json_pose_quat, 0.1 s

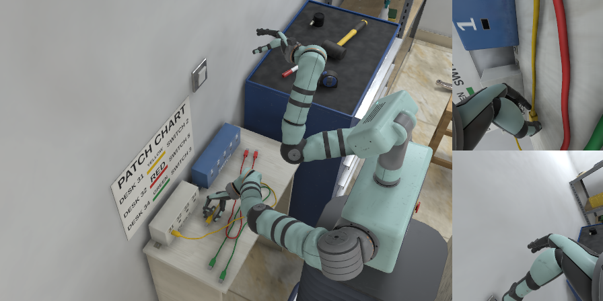R 536 -268 1363, 93 31 -21, 32 -95 3, 81, tips 13 -10 103, 18 89 104, 3 90 105. L 540 67 811, -4 76 -64, -100 -5 0, 15, tips 13 -20 104, 13 -59 105, 6 -37 62. Camera 8 892 2310, 32 -57 -76, -88 -48 -1
{"right": {"position": [0.536, -0.268, 1.363], "rotation": [0.089, -0.767, -0.136, -0.621], "gripper": 0.081, "thumb": [0.013, -0.010, 0.103], "index": [0.018, 0.089, 0.104], "middle": [0.003, 0.090, 0.105]}, "left": {"position": [0.540, 0.067, 0.811], "rotation": [0.291, -0.658, 0.624, 0.305], "gripper": 0.015, "thumb": [0.013, -0.020, 0.104], "index": [0.013, -0.059, 0.105], "middle": [0.006, -0.037, 0.062]}}

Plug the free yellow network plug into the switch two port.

{"left": {"gripper": 0.010, "thumb": [0.013, -0.024, 0.104], "index": [0.013, -0.055, 0.105], "middle": [0.005, -0.037, 0.062]}}
